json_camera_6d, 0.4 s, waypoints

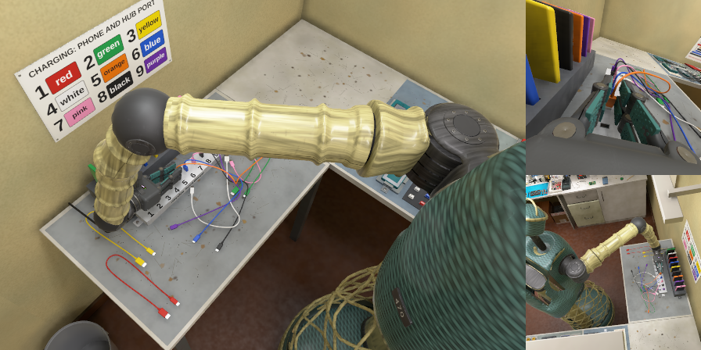R -273 -6 1222, 59 -50 63, 78 56 -28, 15. Camera 1117, 7 -53 -84
{"arm": {"position": [-0.273, -0.006, 1.222], "rotation": [0.214, -0.660, -0.720, 0.780, 0.559, -0.281], "gripper": 0.015}}

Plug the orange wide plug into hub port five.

{"arm": {"position": [-0.274, 0.001, 1.232], "rotation": [0.217, -0.665, -0.715, 0.780, 0.559, -0.283], "gripper": 0.006}}
